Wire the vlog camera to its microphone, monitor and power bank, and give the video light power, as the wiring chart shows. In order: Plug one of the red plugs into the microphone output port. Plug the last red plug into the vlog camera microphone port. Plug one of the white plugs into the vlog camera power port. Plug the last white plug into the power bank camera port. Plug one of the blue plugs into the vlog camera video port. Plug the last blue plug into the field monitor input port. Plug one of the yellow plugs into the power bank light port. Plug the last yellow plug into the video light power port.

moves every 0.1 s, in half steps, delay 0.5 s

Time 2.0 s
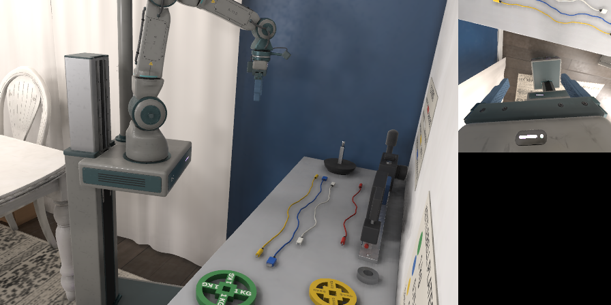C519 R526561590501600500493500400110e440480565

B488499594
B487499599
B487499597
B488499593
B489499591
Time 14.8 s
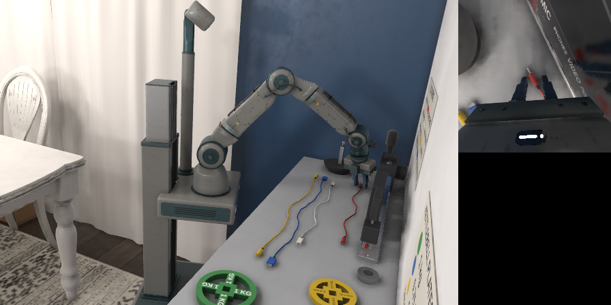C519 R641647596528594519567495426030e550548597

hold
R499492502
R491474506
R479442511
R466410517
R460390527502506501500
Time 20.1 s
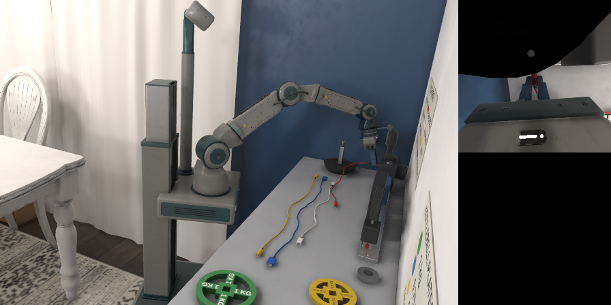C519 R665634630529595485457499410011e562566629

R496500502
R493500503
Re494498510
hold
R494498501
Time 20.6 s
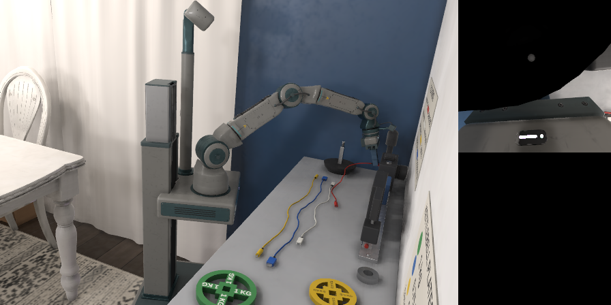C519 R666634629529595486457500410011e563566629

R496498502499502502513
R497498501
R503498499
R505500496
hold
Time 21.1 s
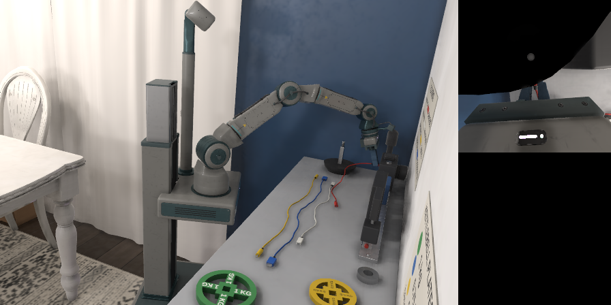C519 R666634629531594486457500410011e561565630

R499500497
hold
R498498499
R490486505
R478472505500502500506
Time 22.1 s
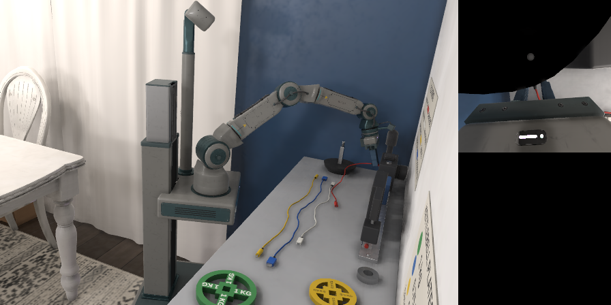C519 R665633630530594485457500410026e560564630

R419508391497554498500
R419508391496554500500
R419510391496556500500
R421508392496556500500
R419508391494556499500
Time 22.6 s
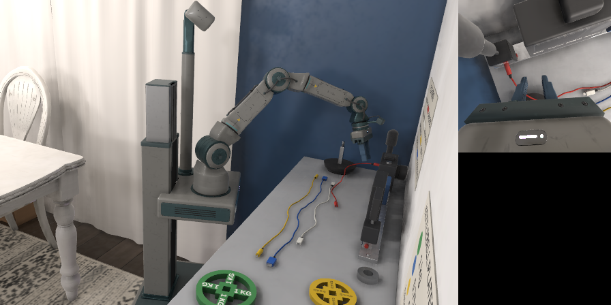C519 R647627614526593476431500427030e545550630

R418508393494554499500
R420510398496554500500
R426514407497550501500
R437518419496542502500
R457520445496528502500
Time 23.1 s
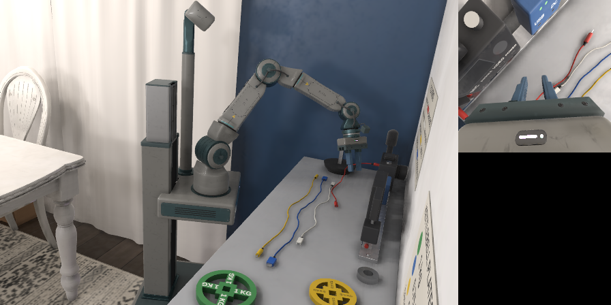C519 R624630583511592462404500473030e539544627

R477518469497516501500
R490512486
R496506495500502500500
hold
hold
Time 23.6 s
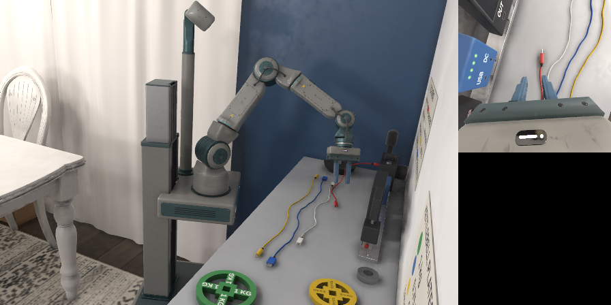C519 R608633562496591459401500511030e540544624

hold
R497518489500502500500
R494538480500504500500
R493550474500506500500
R491546476
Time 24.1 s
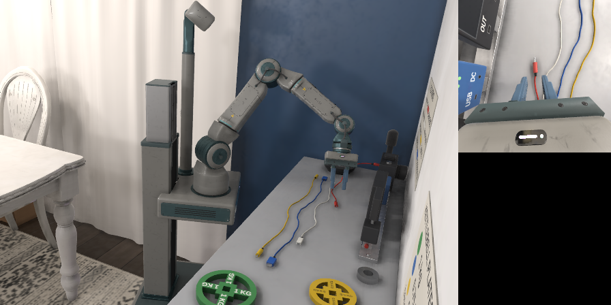C519 R606636560494591458401500515030e541545624

R494530482
R497516489
R499508494
R499506494
R497506493
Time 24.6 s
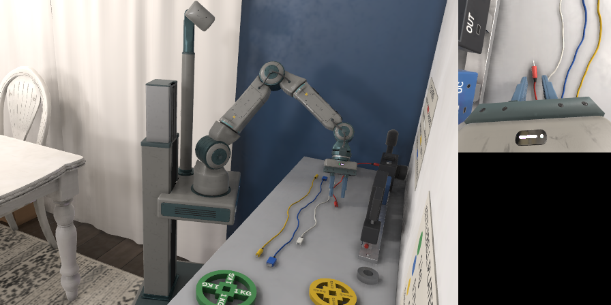C519 R604644555492591459402500519030e546548623

R497506493
hold
hold
R499502497499500502470
hold
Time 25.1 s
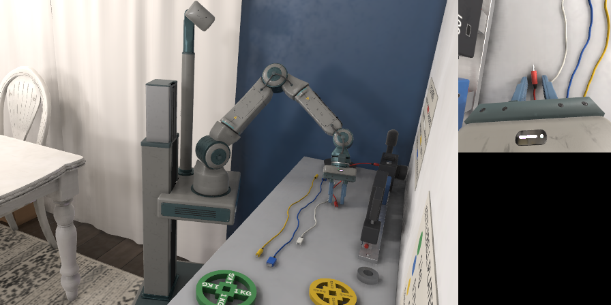C519 R604647553492591459402500518030e548549622

hold
hold
R499492497
R499474497
R506446509500494500500
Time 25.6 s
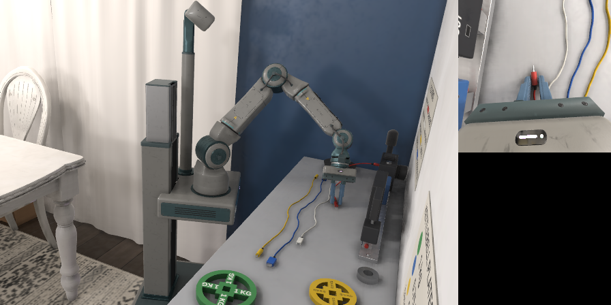C519 R604647553492591458402500518011e548549622

R519422530500484500500
R537426561500466500500
R557452590500446500500
R572480611500432500500
R576494620500428500500
R577500623502428501500
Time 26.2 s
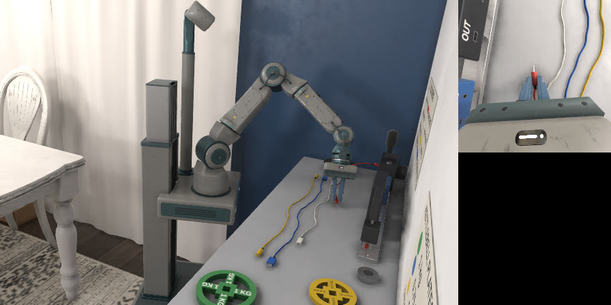C519 R605640554493591458401500515011e543545622

R576500625503428499500
R576502625503428499500
R575502622501428498500
R579508608500434500500
R587514584502444501500
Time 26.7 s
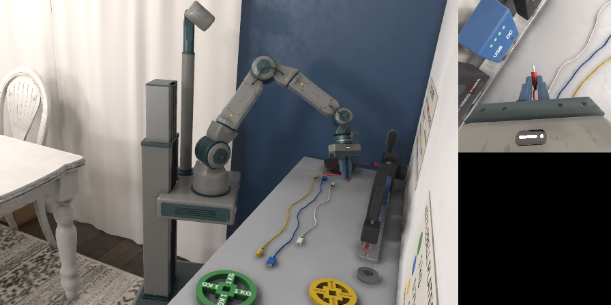C519 R622631582517591461409499458011e535542625

R579518551503460499500
R557516514503480499500
R531510496501494498500
R514506492
hold
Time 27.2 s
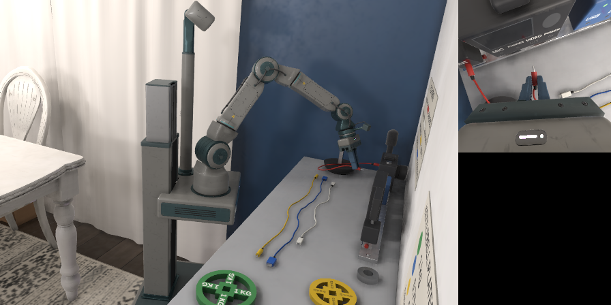C519 R643632612536591478449499414011e541545626

R501500498
hold
hold
hold
R505500496
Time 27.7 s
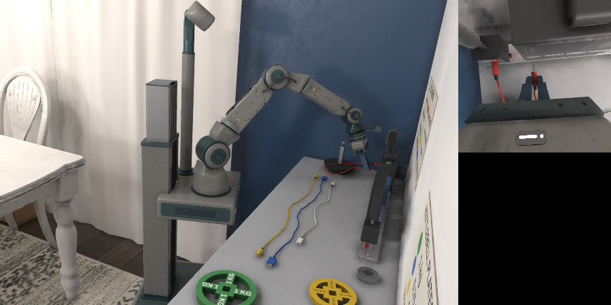C519 R651634613538591482457500410011e547549624

R508500491
R512500489
R512500491
R513500494
R513500494
R513500494
R514500492
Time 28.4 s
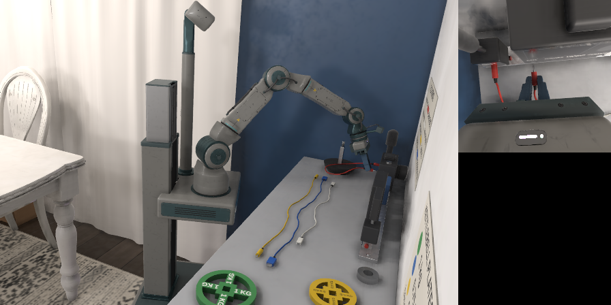C519 R653634612538591482457500410011e548550624

R517500492
R517500492
R521502489
R523502489
hold
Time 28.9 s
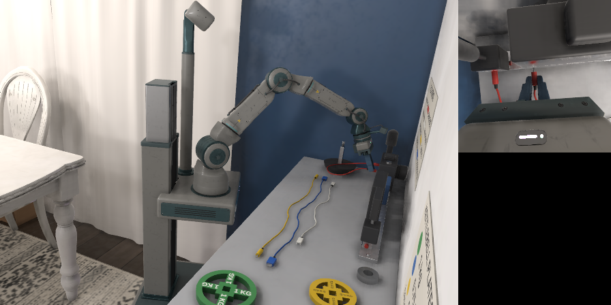C519 R656634610538591482457500410011e551552623

hold
R506500499e495496508
R496500502e488492511
R493500503
R494500501
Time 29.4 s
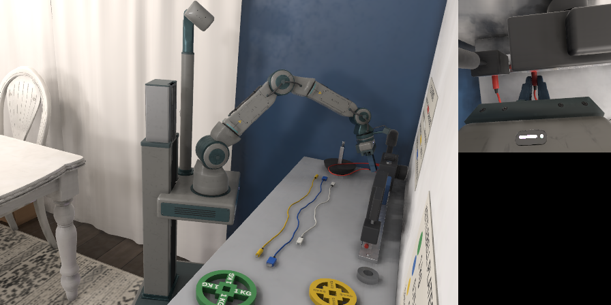C519 R657634610536591482457499410011e553554622

hold
hold
R498500499502500501513
R500500500
hold
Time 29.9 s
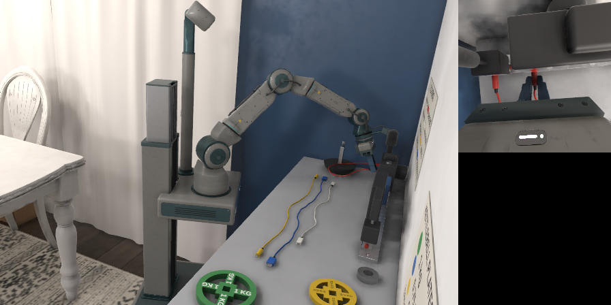C519 R657634610539590482457500410011e551553623

R501500498
hold
hold
hold
hold
R489484503
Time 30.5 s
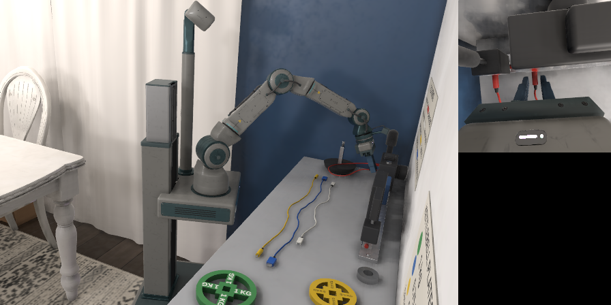C519 R657634610538591482457501410024e552553623

R474468507500496500508
R452458505500478500500
R435464495500458500500
R430480480500440500500
R431496471500428500500
R434508466502424501500
R434510466502424501500
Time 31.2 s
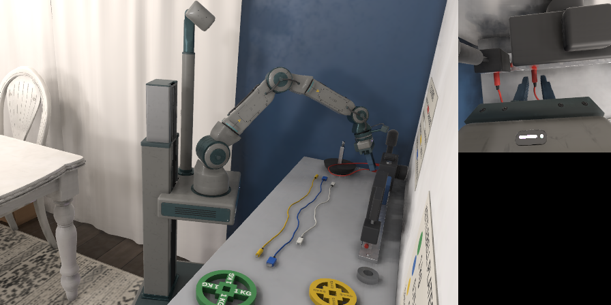C519 R652629611539591485463500407032e546548622

R433512468502424501500
R431512467502422501500
R431510464502422501500
R432510465500424500500
R437514468500430500500
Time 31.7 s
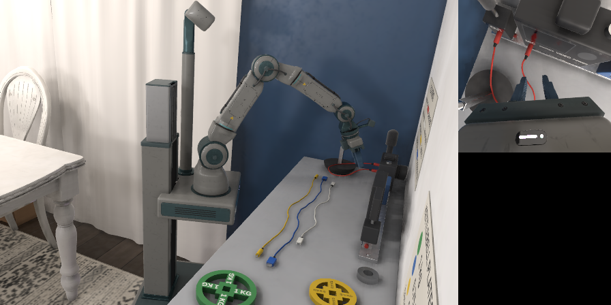C519 R636628605542590507516500401032e532536602

R442518471502438501500e500504474
R457522478502454501500
R475522487500472500500
R489514495500488500500
R496506500
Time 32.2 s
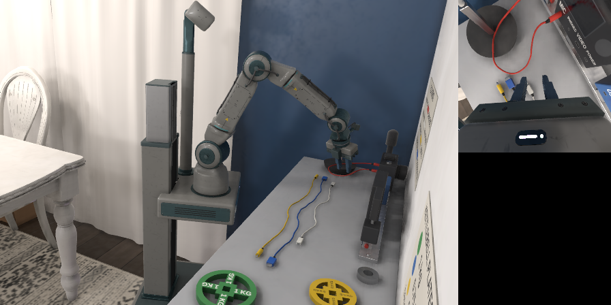C519 R617631595527591532578499437032e526535588

R498502499
hold
hold
hold
R502520504500498500500
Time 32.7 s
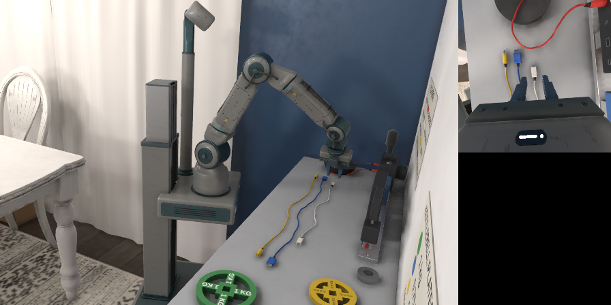C519 R610635592518591538590500457032e527536585

R502538508
R504550512
R504544512
R505530510
R505514508
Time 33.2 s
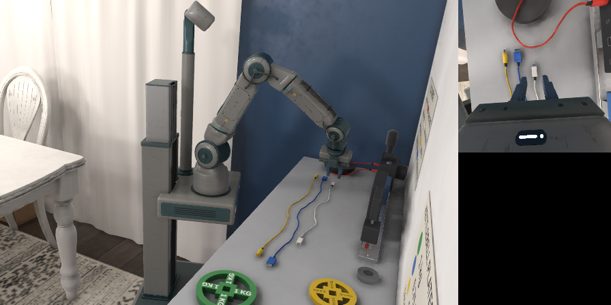C519 R610637592518591538591500458032e528536585

R503506507
R501506506
R503508507
R501506506
R502504504
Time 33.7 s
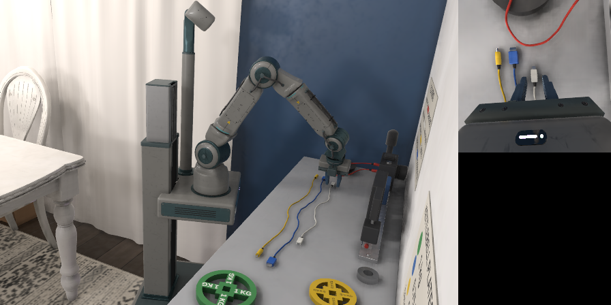C519 R612646595518591538591500458032e533539583

hold
hold
R501504503500500500469
hold
hold
hold
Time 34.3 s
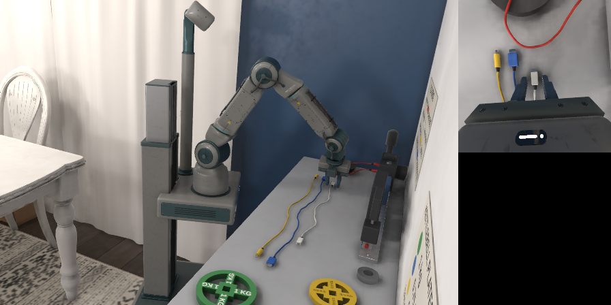C519 R612647596518591538591500458032e534540583

R499494502
R499476502
R504448500502506501500
R509422496500518500500
R518424494500536500500
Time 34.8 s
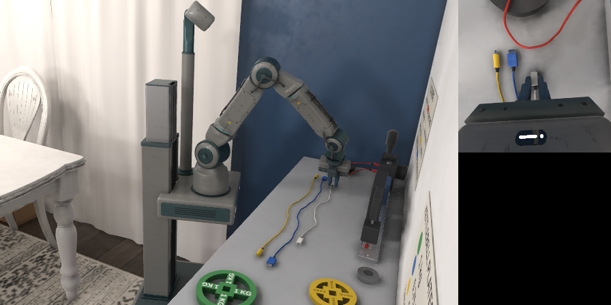C519 R612647596519591538591499458013e534540583

R526450495500554500500
R533478492500566500500
R534494491499570502500
R532498490499572502500
R532502490498572499500
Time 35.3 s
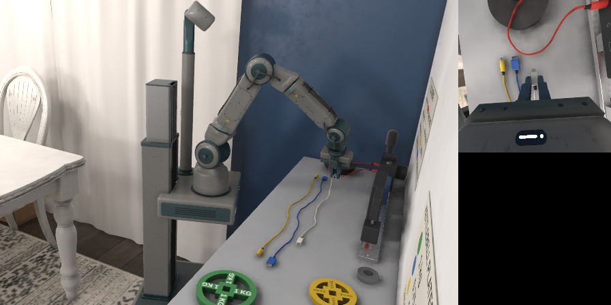C519 R615632595525591534582500442013e527535587

R529500487498572499500
R529498487498572499500
R529500487500574500500
R532502487500574500500
R539506482498568499500
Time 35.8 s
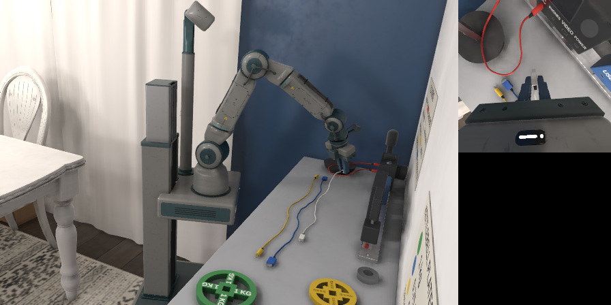C519 R623631593540591513532500405013e525534595

R551512475497558501500
R551518475499542502500
R543516480500520500500
R527510486501506498500
R511504493
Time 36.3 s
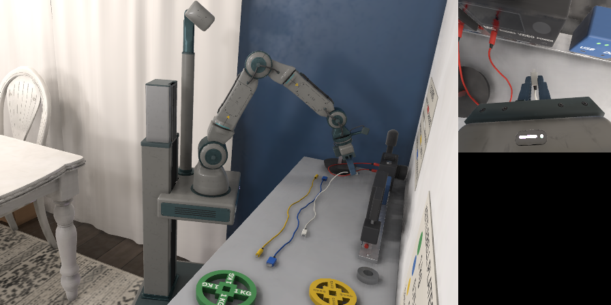C519 R632631589541591488470500404013e531536607

R504500498
hold
hold
hold
R503500495
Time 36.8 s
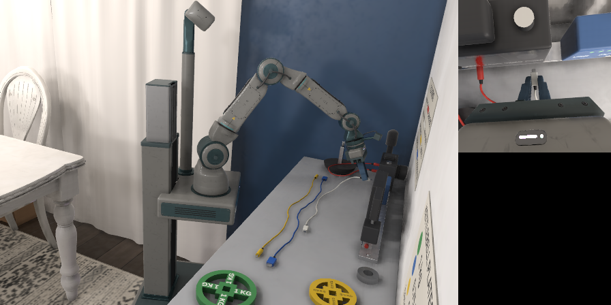C519 R640634585538591482457500410013e541542610

R506500490
R511500490
R511500493
R511500493
R511500493
R513498494
R516498493
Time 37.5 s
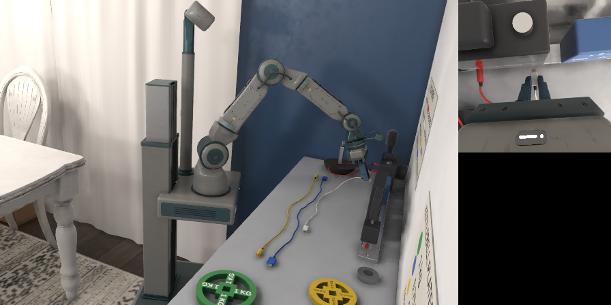C519 R641634584538591482458500409013e542543609

R520500491
R520500491
R517500492
hold
hold
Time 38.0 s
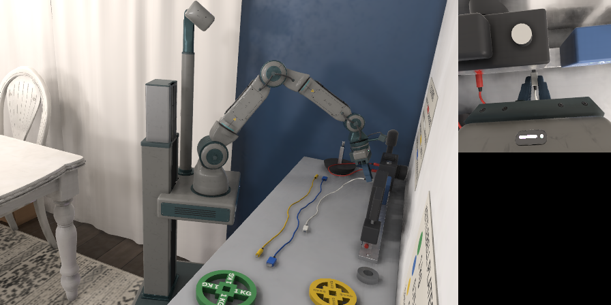C519 R643634583537591483457500410013e544544609

R504498498
R497498501
R494498501
hold
hold
R498498499500502500513
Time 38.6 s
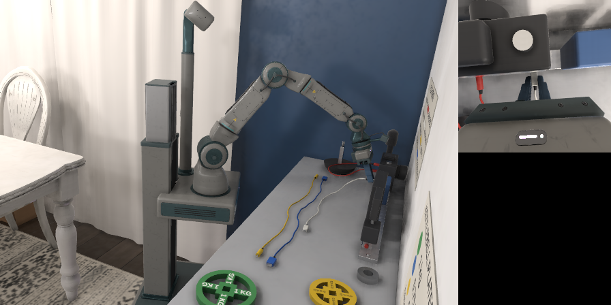C519 R644634583537591483457500410013e545545609

R501498498
hold
hold
hold
hold
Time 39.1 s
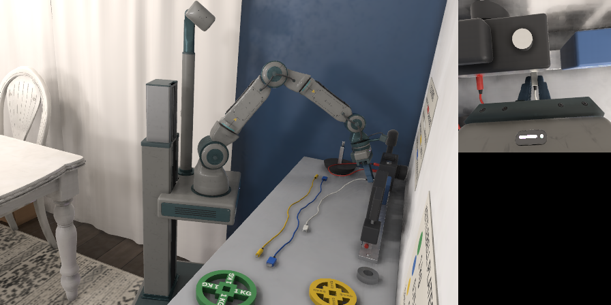C519 R644634583538591483458501409013e544544609

hold
R488484504
R474470505500502500506
R447458486498516499500
R423462457499534502500
R406478428499550502500
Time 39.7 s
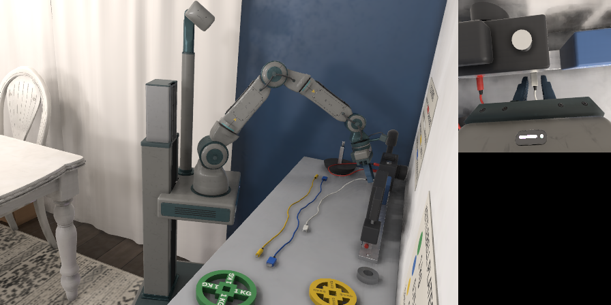C519 R644634582538591482457501410026e544544609

R404496405500560500500
R403508395500566500500
R402508392499566502500
R401510394499566502500
R403510395499566502500
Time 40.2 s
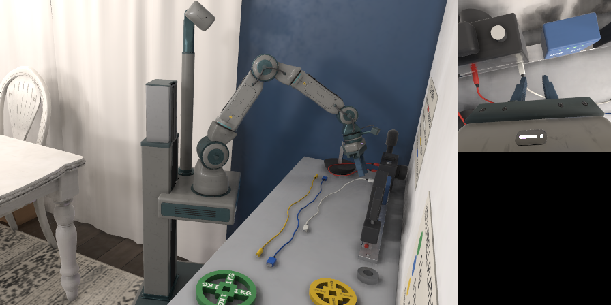C519 R629626575534591474439500421032e533537610

R403510395497568501500
R402510397497568501500
R402510399499566502500
R402510399500564500500
R412514407500560500500
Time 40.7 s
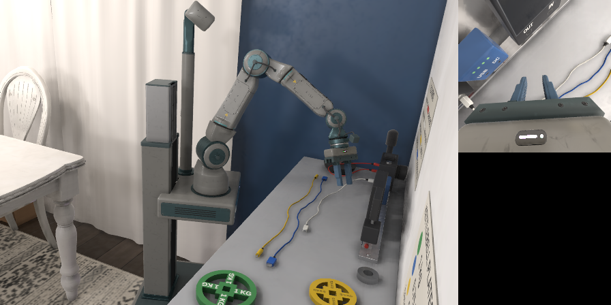C519 R604629548514591461405501468032e528535609

R422516421499552502500e546524479
R447520446499538502500
R470520469500522500500
R487514487
R494506494500502500500
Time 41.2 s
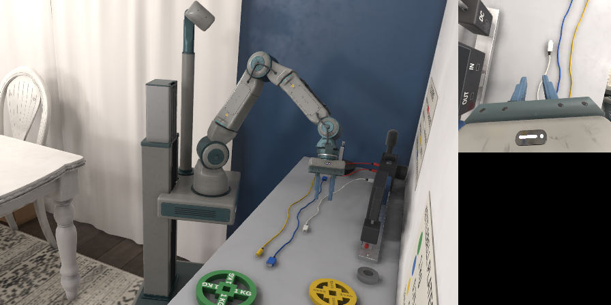C519 R579632522490591459403500525032e535538605

hold
R500500500
hold
hold
R495518490500502500489
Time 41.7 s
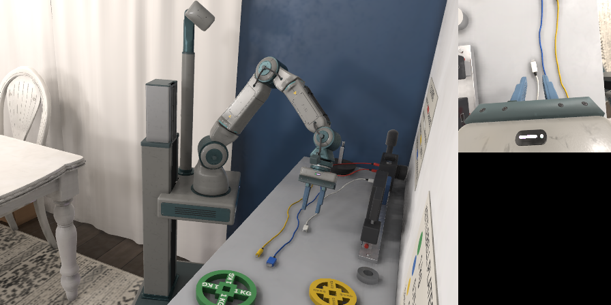C519 R572636514482591462410500543032e541542601

R490538478500504500500
R486550473500504500500
R489546477
R491530485498502499500
R496514491
R497506493500500500500
R497506493
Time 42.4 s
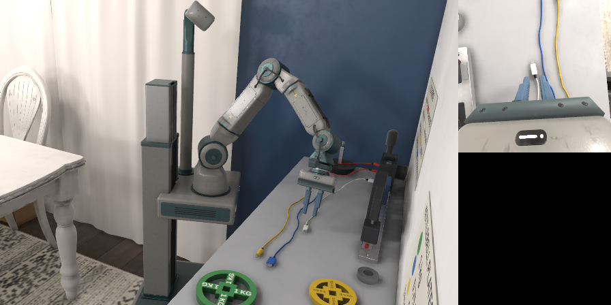C519 R570642510481591463411500545021e545544599

R497506493
R497506493
hold
hold
R498504496499500502479
